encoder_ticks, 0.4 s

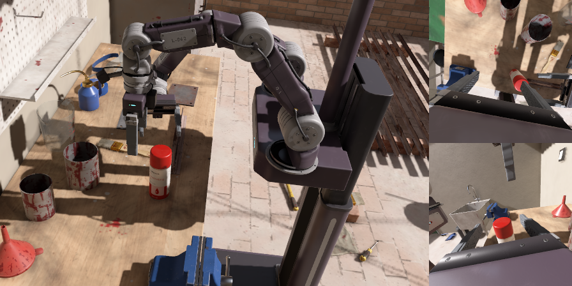R joints -2 66 81 75 87 -148, 444 80 1082, -22 96 -18, 97 22 0, 100. L joints 8 29 75 0 76 -8, 480 244 1179, 0 0 -100, 0 -100 0, 110. Torso joints 771. Camera 304 1121 1846, -2 -80 -60, -99 -6 11
2023,2801,2969,2906,3039,365,100,2137,2383,2898,2049,2911,1959,110,771

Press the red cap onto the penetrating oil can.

2079,2760,2953,2859,3088,410,100,2137,2383,2898,2048,2911,1959,110,771
